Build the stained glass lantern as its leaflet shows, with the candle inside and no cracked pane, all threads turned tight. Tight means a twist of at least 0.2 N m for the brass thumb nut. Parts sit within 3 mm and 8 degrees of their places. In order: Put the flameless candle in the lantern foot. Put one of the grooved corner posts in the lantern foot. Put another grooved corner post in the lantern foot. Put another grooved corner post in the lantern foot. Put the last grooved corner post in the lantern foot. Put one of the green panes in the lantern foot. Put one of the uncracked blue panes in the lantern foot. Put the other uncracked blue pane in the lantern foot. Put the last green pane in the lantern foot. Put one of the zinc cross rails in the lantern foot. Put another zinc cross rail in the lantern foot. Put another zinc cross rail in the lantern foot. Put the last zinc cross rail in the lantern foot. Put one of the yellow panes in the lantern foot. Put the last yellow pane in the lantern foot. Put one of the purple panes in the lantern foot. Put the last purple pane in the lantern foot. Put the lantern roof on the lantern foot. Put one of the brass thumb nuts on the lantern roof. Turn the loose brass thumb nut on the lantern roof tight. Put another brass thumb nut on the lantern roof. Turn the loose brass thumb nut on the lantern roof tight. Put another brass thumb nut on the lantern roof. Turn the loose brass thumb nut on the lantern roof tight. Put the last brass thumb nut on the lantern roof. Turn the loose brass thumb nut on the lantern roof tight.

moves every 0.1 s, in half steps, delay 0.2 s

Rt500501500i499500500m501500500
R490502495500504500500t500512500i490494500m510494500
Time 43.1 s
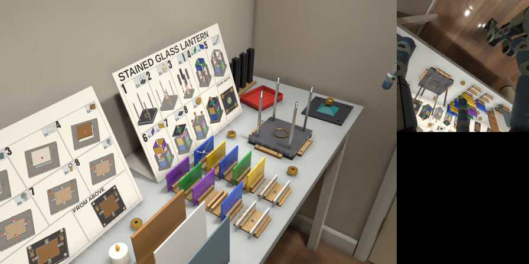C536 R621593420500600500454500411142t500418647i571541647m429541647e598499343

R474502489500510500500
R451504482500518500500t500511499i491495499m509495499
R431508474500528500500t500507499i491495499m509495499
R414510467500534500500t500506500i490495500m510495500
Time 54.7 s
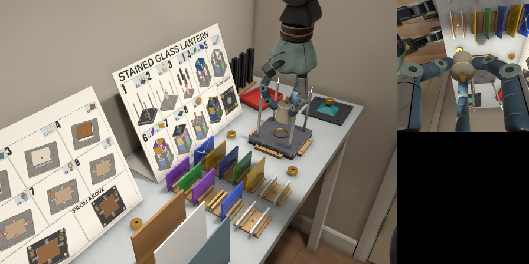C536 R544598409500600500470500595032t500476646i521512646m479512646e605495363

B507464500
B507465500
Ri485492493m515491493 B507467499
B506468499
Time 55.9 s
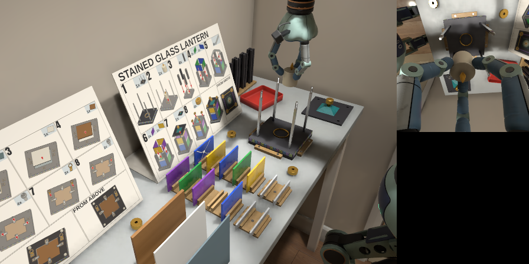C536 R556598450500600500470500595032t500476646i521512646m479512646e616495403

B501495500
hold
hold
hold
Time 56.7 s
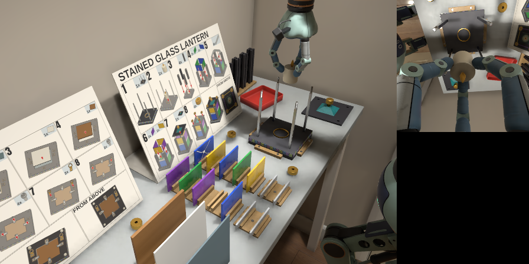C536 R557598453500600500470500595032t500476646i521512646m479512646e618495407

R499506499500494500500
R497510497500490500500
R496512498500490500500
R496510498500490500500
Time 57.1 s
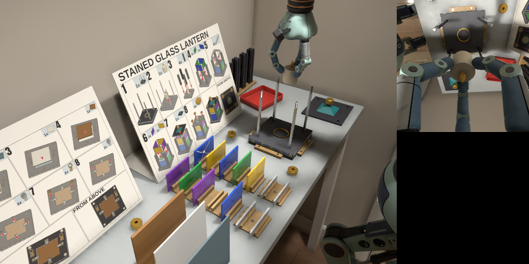C536 R556599453500600500467500594032t500476646i521512646m479512646e617495407

hold
R500502500
hold
hold
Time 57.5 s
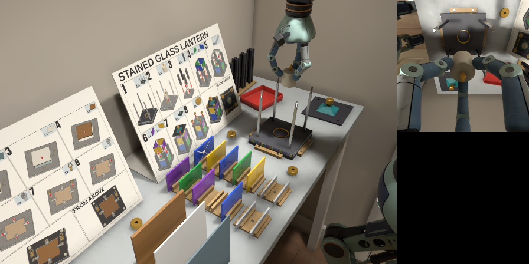C536 R556601453500600500462500593032t500476646i521512646m479512646e616495408

R499514501
R497534503500498500500
R497556503
R499574501
R500586500
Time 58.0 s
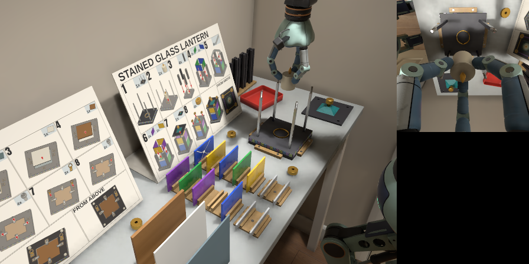C536 R555604453500600500462500592032t500476646i521512646m479512646e614495410

R501588499
R501586499
R500576500
R500556500
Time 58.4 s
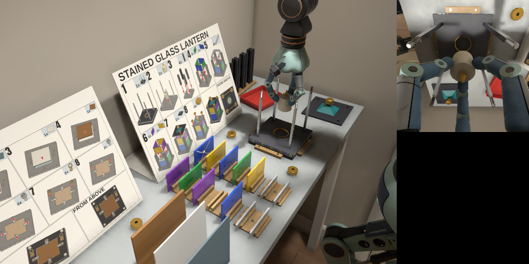C536 R555622453501600500461500592032t500476646i521512646m479512646e604499417

R500536500
R500518500
hold
hold
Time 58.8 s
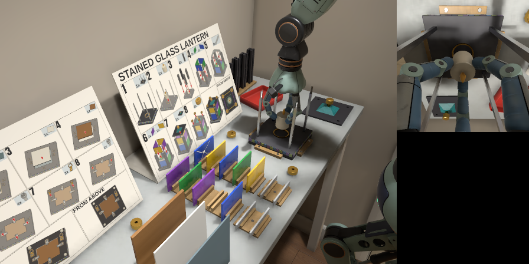C536 R555636453500600500461500592032t500476646i521512646m479512646e596503423

hold
R500508500
R500518500
R500520500
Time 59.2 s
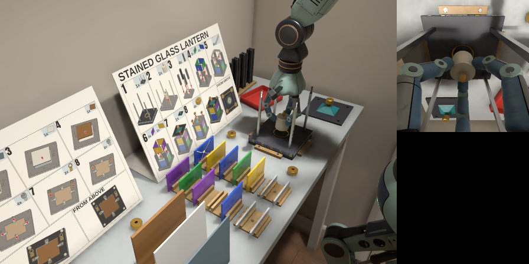C536 R555636453500600500461500592032t500476646i521512646m479512646e596503423

R501518499
R500516500
R500514500
hold
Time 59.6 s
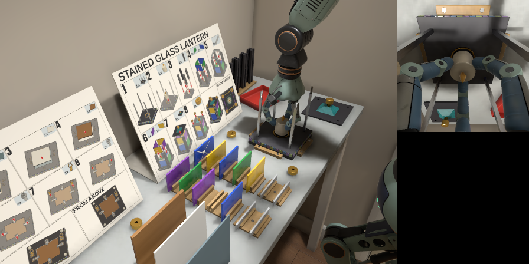C536 R555641453500600500462500592032t500476646i521512646m479512646e593505425

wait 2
Rt500509497i488494495m512493495
Rt500503499i496498499m504498499
Rt500499500i501500500m499500500
Rt500497500i503502500m497502500
Rt500495500i504502500m496502500
Rt500492500i508504500m493504500
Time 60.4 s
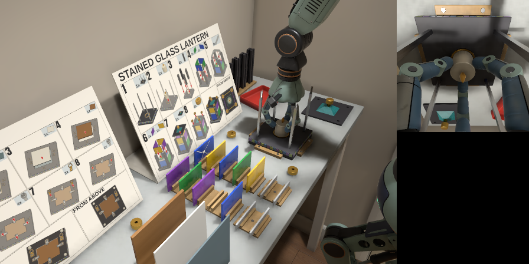C536 R555642453500600500461500592035t500474646i522513646m478513646e592506426

hold
Rt500496500i504502500
hold
hold
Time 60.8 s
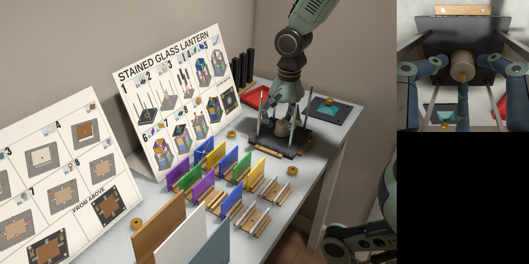C536 R555642453500600500461500592050t500466646i529516646m472516646e592506426

R500482500
R500462500
R500440500
R500422500
R500410500
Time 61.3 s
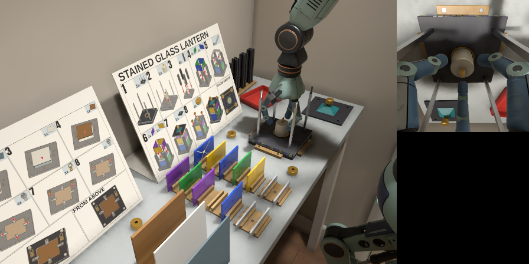C536 R555638453500600500461500592052t500466646i529517646m471517646e595504424

R499404501t500504500i496498500m504498500
R500412500
R499424501t500504500m504498500
R498446507499496499500t500504500i496498500m504497500
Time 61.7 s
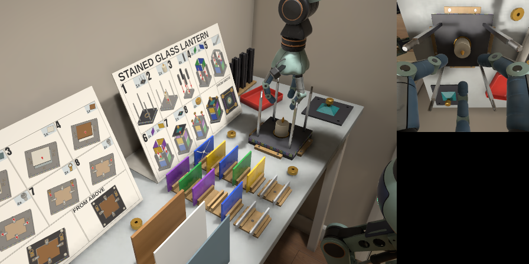C536 R555619453500600501461499592051t500467646i529516646m471517646e607498415

R498470518499490499500t500501500i499499500m501499500
R495488539499476499500t500505499i493496498m507496498
R494502559500460500500t500501500i498499499m503498499
R492508580500446500500t500506498i492495497m509495497
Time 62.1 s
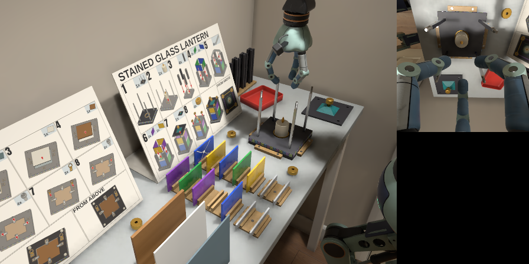C536 R555606455500600500458500591040t500472646i524514646m476514646e612496411

R491510594500438500500t500501500i499500500m501499500
R491512603500432500500t500505498i494496498m506496498
R489512604501430499500t500498501i504503502m495503502
R489510604503430500500
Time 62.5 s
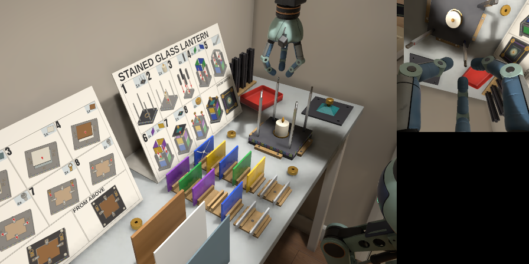C536 R553607472500600499427500568028t500476645i519511644m482510644e605499420

R491510603501430501500t500497502
R489512604501430501500
R488512606503430500500
R489512604503430500500
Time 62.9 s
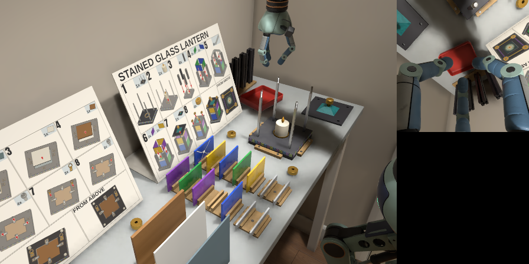C536 R551609495500600499402500522035t500474646i522513646m478513646e597507434

R491510603501432499500
R489510607500430500500
R488512603501432501500
R491512594501436501500
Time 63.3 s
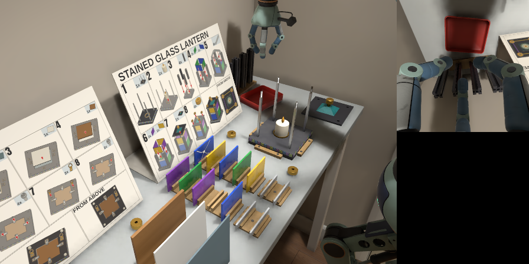C536 R549612518501600499405500469036t500474647i522513646m477513646e591518450

R490508582501444501500
R493506561503458500500
R495506539503474500500
R496502520501486501500
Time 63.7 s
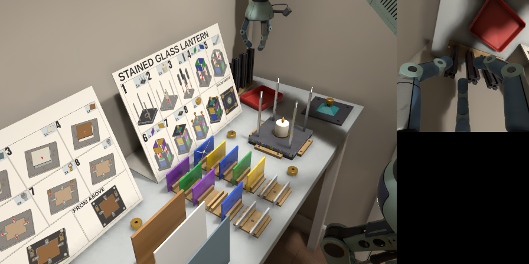C536 R546614538500600499430499429037t500474647i522513646m477513646e588535465

R498500507501496501500
R500500500
hold
R499502501
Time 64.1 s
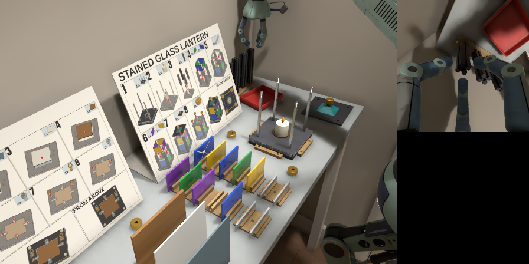C536 R546614544500600500440500420037t500474647i522513646m477513646e588540469

R490506501
R483514502
R484520503
R489524502
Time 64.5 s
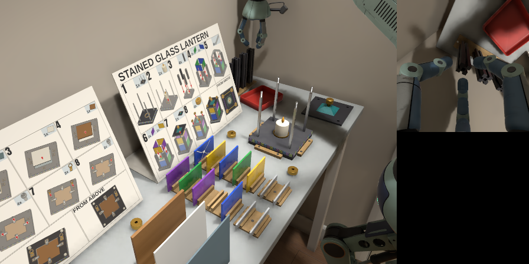C536 R545615544500600500440500420037t500474647i522513646m477513646e587541469

R494526500
R497524500
R500514500
hold
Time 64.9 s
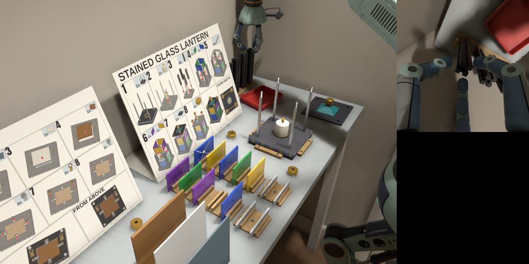C536 R542620544500600500440500420037t500474647i522513646m477513646e586544470

hold
Rt500505500i497498500m504498500
hold
Rt500505500m504498500
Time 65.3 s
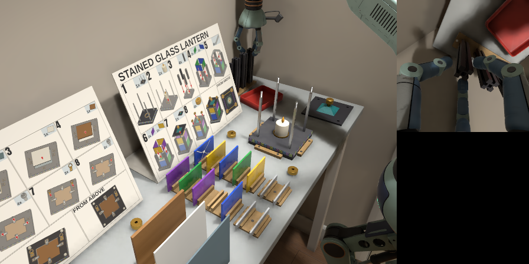C536 R542622544500600500440500420036t500474647i522513646m477513646e586545471

Rt500505500i497498500m504498500
Rt500505500i497498500m504498500
Rt500505500i497498500m504498500
Rt500505500i501500500m500499500
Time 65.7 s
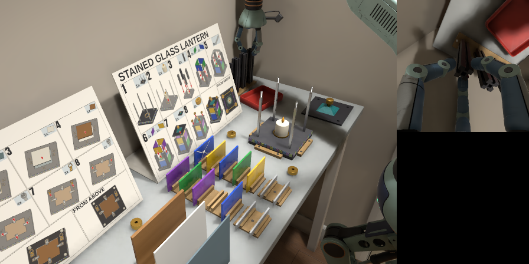C536 R542622544500600500440500420026t500481647i519511646m482511647e586545471

Rt500503500m499500500
Rt500505497i493496496m508495496
Rt500509494i485492493m515492492
Rt500513493i480489490m520489489
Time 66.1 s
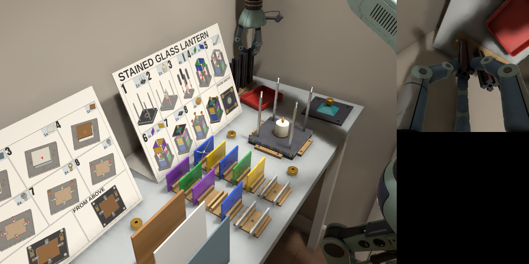C536 R542622544500600500440500420022t500485647i519511646m482510647e586545471

Ri482491491
Rt500511494
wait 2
R500484500
R500466500
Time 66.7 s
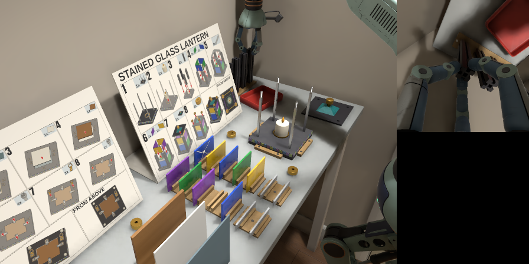C536 R542622544500600500440500420017t500488645i517509645m484508646e586545471

R500456500
R500452500
R505454493
R509458483
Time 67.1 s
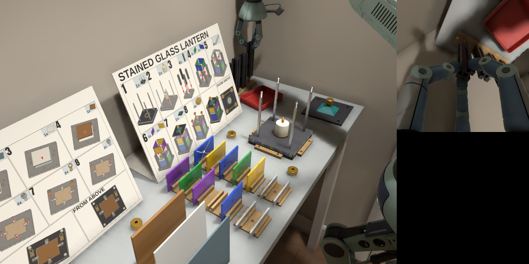C536 R542614544500600500440500420016t500488645i517509645m484508646e586543470

R516462461
R521466443
R528460429
R532456420
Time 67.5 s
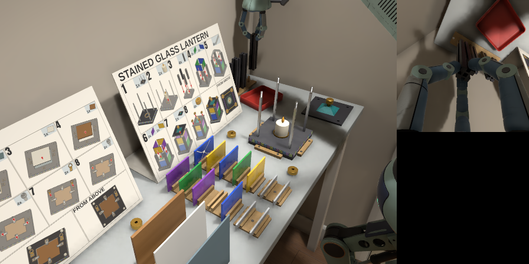C536 R545606538500600500439500420016t500488645i517509645m484508646e588535465

R530454414
R527454411
R522456410
R516456410
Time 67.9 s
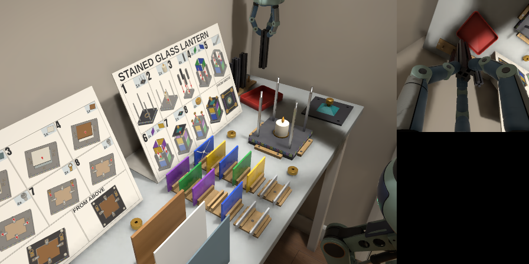C536 R551596521499600501439500420016t500488645i517509645m484508646e594517450

R509456411497500500500
R506456408
R499458409496500498500t500510495i482491490m519492490
R495458411494500500500
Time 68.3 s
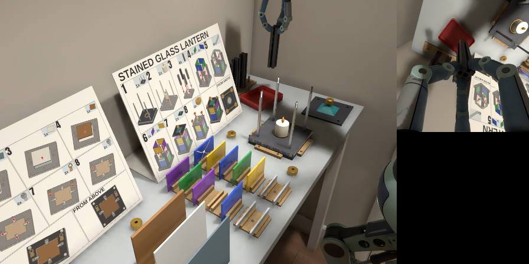C536 R555587501499600500439500420016t500488645i517509645m484508646e601504433

R493460412
R494464419
R493472433497500500500
R495484450
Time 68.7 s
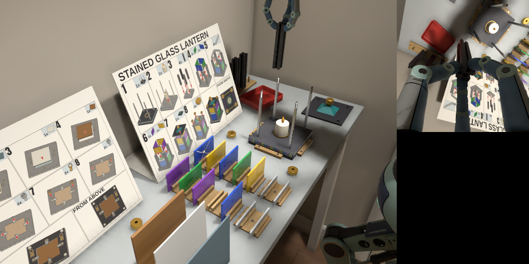C536 R554578481499600499439498421016t500488645i517508645m484508645e608498419

R497502473
R499512487
R499512496
R499504499
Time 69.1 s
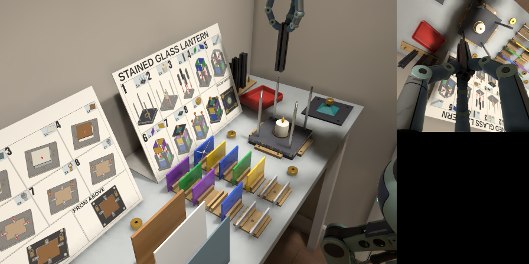C536 R554577472499600498439498421016t500488645i517508645m484508645e613496412

hold
hold
R499508499500504500500
R499516499500508500500
R499516499
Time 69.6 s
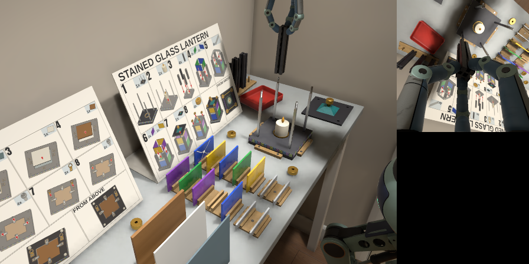C536 R553578471499600498439498421016t500488645i517508645m484508645e613496412

R499514499
R501512499
R500510500t500509495i481492490
R500506500
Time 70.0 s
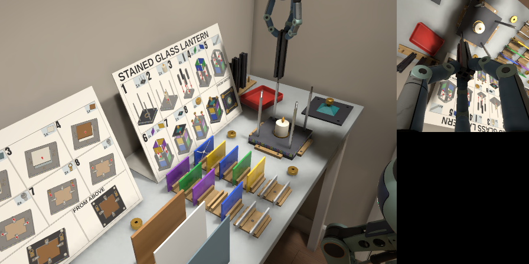C536 R553581471499600498437498423016t500488645i517508645m484508645e612496413

hold
hold
R501514501
R501528501499500501500
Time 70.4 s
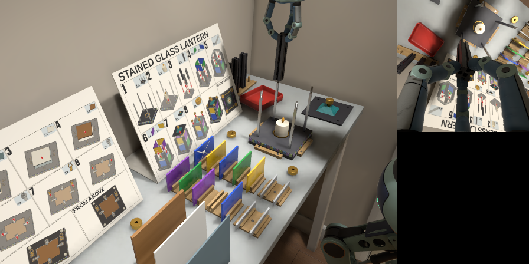C536 R553583471499600498437498423017t500487645i517508645m484508645e612496413

R501536501
R501544501499500501500
R501560499
R500576500
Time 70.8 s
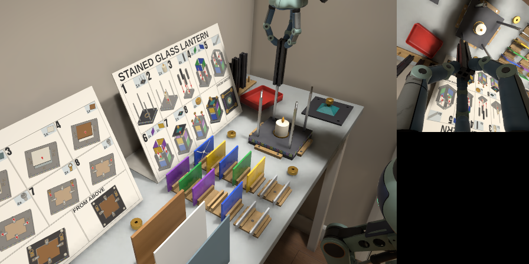C536 R553588471499600497437497423017t500487645i517508645m484508645e611497414

R500584500
R500584500
R500574497
R500558497
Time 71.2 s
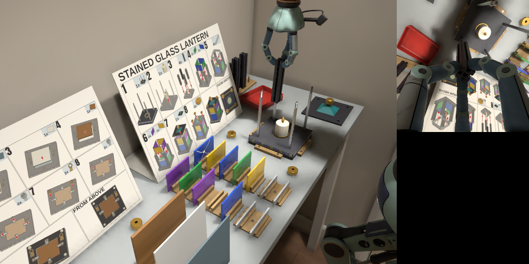C536 R553603471498600496436496423016t500487645i517508645m484508645e606499419

R501542499
R501528499
R501514499
hold
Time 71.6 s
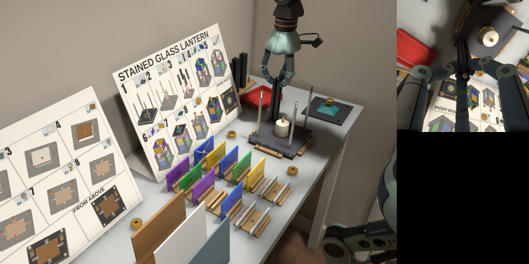C536 R553617471498600496436496423016t500487645i516508645m484507645e601501424

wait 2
Rt500505498i490496496m510497496
Rt500501500i499500500m501500500
Rt500498500i502501500m498501500
Rt500496500i504502500m497502500
Rt500490500i506504500m495504500
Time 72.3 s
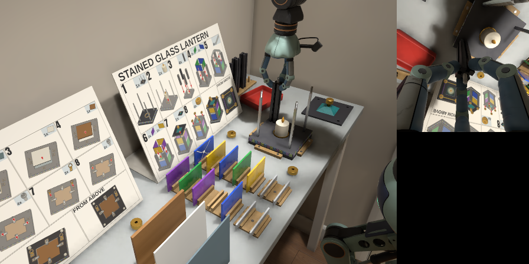C536 R553619471498600497437496423019t500486645i517509646m483508646e601502424

Rt500489501i506504501m495505500
Rt500492501i502502501
Ri500501501m499502501
Rm500501500
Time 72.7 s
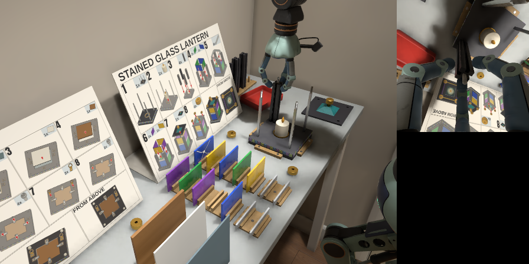C536 R553619471498600496436496423034t500476646i523512646m478512646e601502424

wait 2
R500482500
R500464500t500499500i501501500
R500452500
R499448501
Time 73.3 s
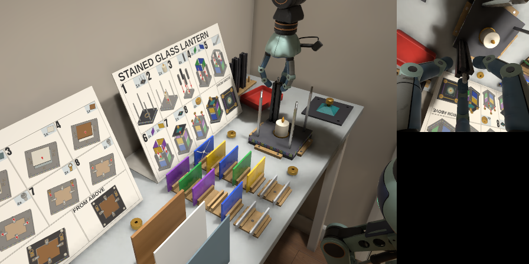C536 R553617471498600497436496423035t500475646i522513647m477513646e601501424

R497460508500504500500
R493476519500512500500
R491494538499528499500
R484506557500540497500
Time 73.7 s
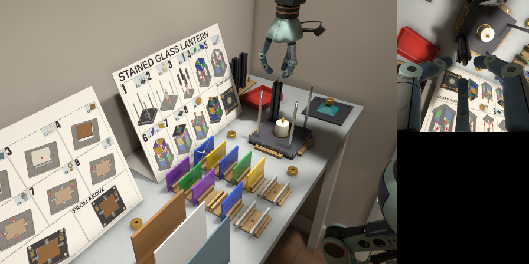C536 R553607472498600497436496424037t500474646i523513647m477513646e605499420

R479512575500552497500
R474514588501562499500
R474514594501568499500
R474514596503570497500
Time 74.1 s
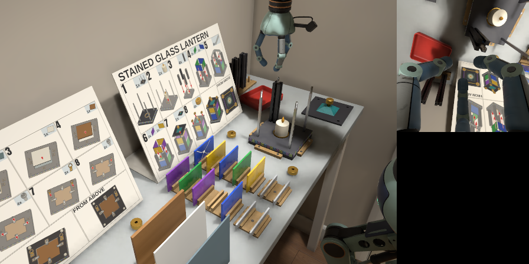C536 R550607484499600497416497445037t500474646i523514647m477513646e600503428

R474514596503568497500
R474514594501568499500
R474514596503570500500
R474514594503566500500
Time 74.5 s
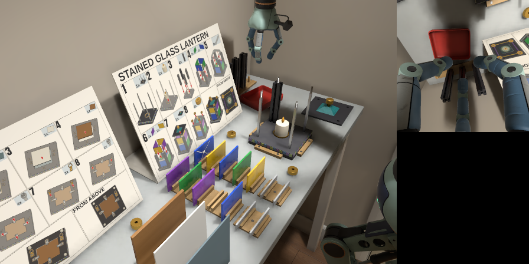C536 R544610505500600498400500494037t500474646i523514647m477513646e592513442

R477514585503560500500
R479512573503552500500
R484508554503540500500
R491506535503526500500
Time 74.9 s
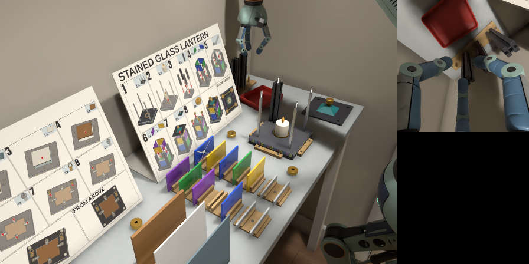C536 R538613525500600499410501543037t500474646i523514647m477513646e586527457

R496502517503512500500
hold
hold
R500500500500500500500
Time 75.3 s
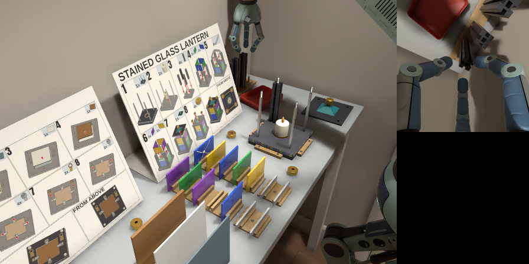C536 R536614533500600500421500561037t500474646i523514647m477513646e584536463

hold
hold
R496510501500498500500
R491520502
R493524504500498500500
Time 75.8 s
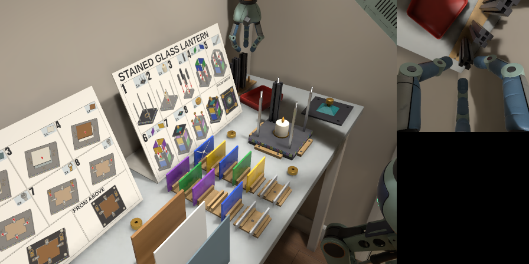C536 R536614533500600500421500562037t500474646i523514647m477513646e584536463

R497524503
R500522500
R501520499
R500512500
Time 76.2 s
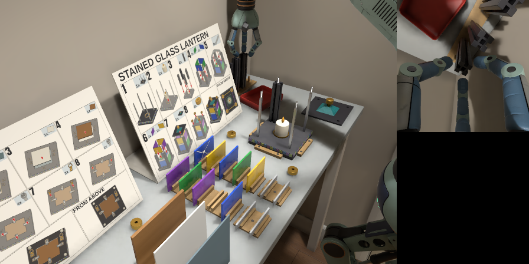C536 R535619534500600500420500561037t500474646i523514647m477513646e583538464

R500504500
hold
Rt500504501i495497500m503498501
hold
Rt500505500m504498500
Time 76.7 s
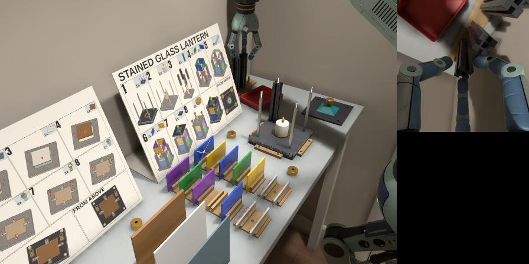C536 R535622534500600500420500561037t500474646i523514647m477513646e582539464

Rt500506500i495497500m505497500
Rt500506500i495497500m505497500
Rt500505500i495497500m505497500
Rt500506499i500500499m500500499
